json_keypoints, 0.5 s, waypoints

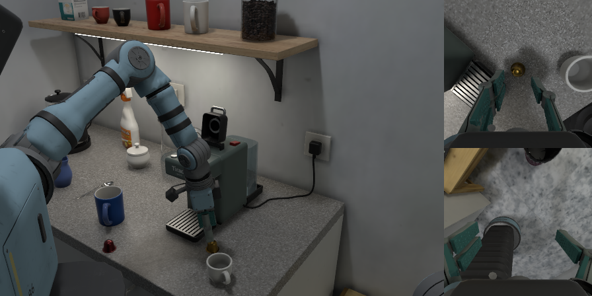R 552 -212 150, 0 0 -100, 0 -100 0, 120. L 377 399 76, 14 12 -98, -4 -99 -12, 47. Camera 274 -481 698, 14 90 -41, 99 -16 -1
{"right": {"points": [551.9, -212.5, 269.6, 552.0, -142.4, 149.6, 552.0, -282.4, 149.6]}, "left": {"points": [360.6, 385.4, 193.9, 375.9, 366.5, 71.8, 378.4, 432.5, 80.0]}}

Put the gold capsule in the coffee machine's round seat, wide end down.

{"right": {"points": [552.4, -212.2, 269.2, 552.4, -142.1, 149.3, 552.4, -282.1, 149.2]}, "left": {"points": [370.4, 393.1, 148.7, 385.7, 374.2, 26.6, 388.2, 440.3, 34.9]}}
